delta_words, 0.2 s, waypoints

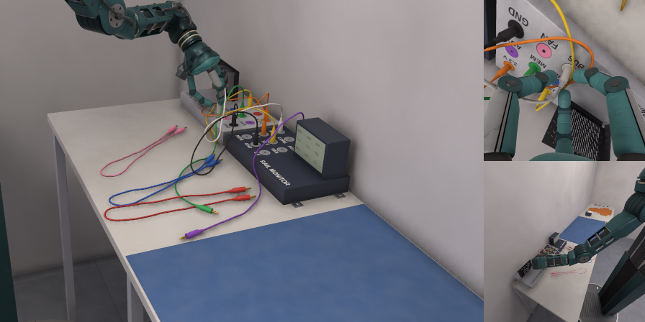R -30 602 1555, 41 91 4, -48 18 86, 25, tips 0 -20 153, 19 11 153, -17 10 152. Base. Camera 677, 3 45 89, 100 -6 0

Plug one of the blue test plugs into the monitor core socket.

R left 10 up 22 near 4 tipaway 5 cw 1 tipright 2 close 2t500500500i499499499m500500500 B500500500
